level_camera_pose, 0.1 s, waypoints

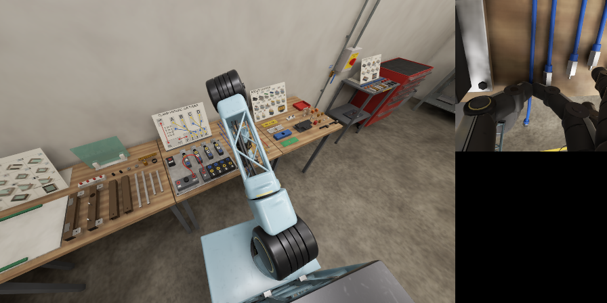R 136 952 700, 13 99 8, 88 -15 46, 0, tips 0 -9 173, 30 95 176, 0 7 177, -30 94 176. Base. Head -17 49. Camera 1835, 0 75 66, 100 0 0
R534738425513599508588485546000t500500500i500500500m500500500r500500500 B500500500 E500500

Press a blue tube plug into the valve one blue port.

R534738425514599507588485546000t500520490m500464479 B500500501 E501500
